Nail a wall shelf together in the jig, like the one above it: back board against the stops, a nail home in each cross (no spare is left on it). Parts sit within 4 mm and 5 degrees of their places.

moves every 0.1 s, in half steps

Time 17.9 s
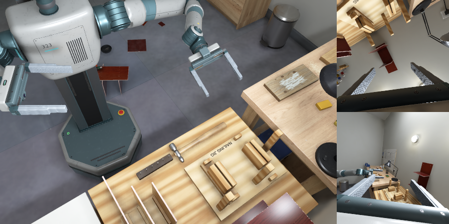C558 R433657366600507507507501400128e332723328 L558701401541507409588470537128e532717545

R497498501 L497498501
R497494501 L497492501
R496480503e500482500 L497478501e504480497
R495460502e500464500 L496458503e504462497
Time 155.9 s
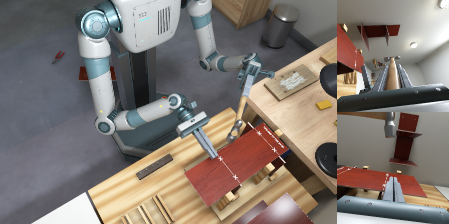C558 R551741347554519418417500445002e439766400 L575704389464475410512403522032e565775505

R513500504
R527502509
R535506510
R533506509
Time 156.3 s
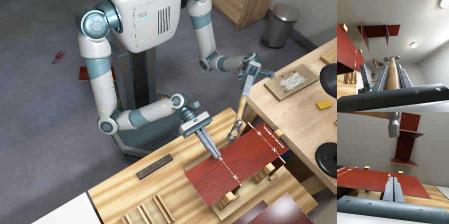C558 R554741348554519418417500445002e443766401 L575704389464475410512403522032e565775505

R527504509
R513506504
R505506503
R499510502
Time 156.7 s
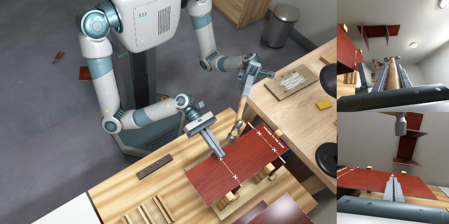C558 R559743349554519418416500445002e446766402 L575704389464475410512403522032e565775505

R497514501
R497518501
R497524501
R497528501
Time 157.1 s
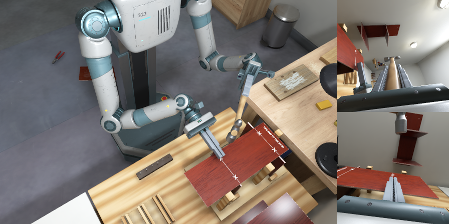C558 R559743349554517418417500445003e445767402 L574703389464475410512403522032e565775505

R497528501503500504506
R497520501
R499510502503500504506
hold
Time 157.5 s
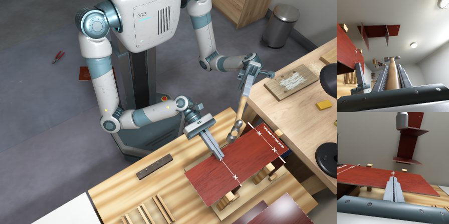C558 R559746349554518418417500445002e444767403 L575704389464475410512403522032e565775505

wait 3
R497502501502500501492
hold
hold
L496496503496500500500
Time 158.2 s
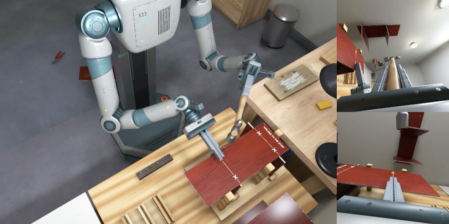C558 R559746349554518418417500445001e444767403 L575704389464475410512403522032e565775505

L496524503504498495500
L493656497543500481500e520498556
L494756495572500470500e529494578
L496612500528502489500e511498537
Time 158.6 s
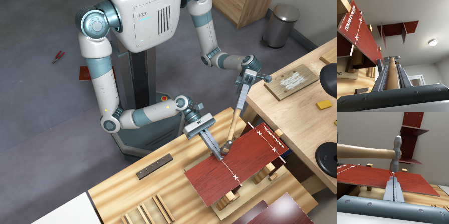C558 R559746349554518418417500445001e444767403 L574729388464504407500400496033e568775512

L500372509457502515500e480502455
L497296510444500524500e480500426
R497502501 L500334509455498516500e487496438
Le484500477
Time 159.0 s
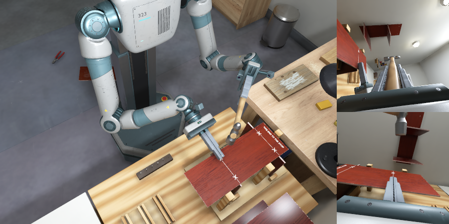C558 R559746349554518418417500445001e444767403 L574705389464477409510403520032e566775506

L500482504491500505500e492500489
Le493500492
L497494501e493500492
Le493500492
Le492500494
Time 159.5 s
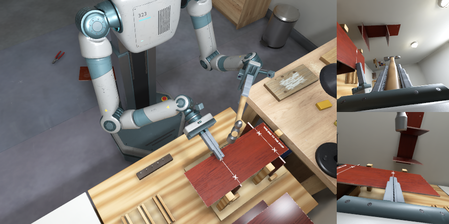C558 R559746349554518418417500445001e444767403 L574704389464476410511403521032e566775506

hold
R497498501500500500500
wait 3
R499498502500500500513
R499500502
hold
